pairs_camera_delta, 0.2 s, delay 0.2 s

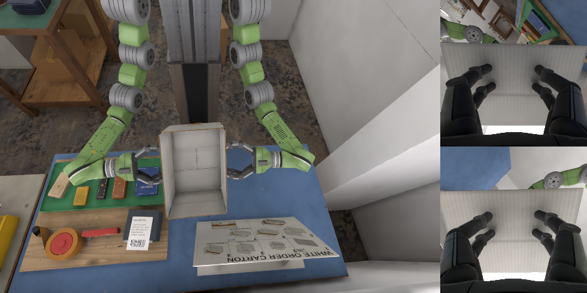R -195 59 707, 96 -7 25, -2 -98 -20, 71, tips 18 -43 147, 18 43 147, -18 42 146, -18 -44 146. L 27 48 726, -100 2 9, 3 98 20, 72, tips 19 43 147, 18 -45 147, -18 -41 146, -18 44 147. Base. Camera 1713, 5 -47 -88

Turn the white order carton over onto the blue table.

R: position x=-1 y=+7 z=+34 rotation rx=-20.6 ry=-13.3 rz=-2.4 grip=+1 index index_x=+0 index_y=+0 index_z=+0 middle middle_x=+0 middle_y=+1 middle_z=+1 ring ring_x=+0 ring_y=+0 ring_z=+1 | L: position x=-4 y=+7 z=+34 rotation rx=-19.8 ry=+15.0 rz=-1.1 grip=-1 thumb thumb_x=+0 thumb_y=+0 thumb_z=+0 index index_x=+0 index_y=+1 index_z=+0 middle middle_x=+0 middle_y=-4 middle_z=+1 ring ring_x=+0 ring_y=+0 ring_z=+1 | base forward=+0 left=+0 turn_left=+0.0
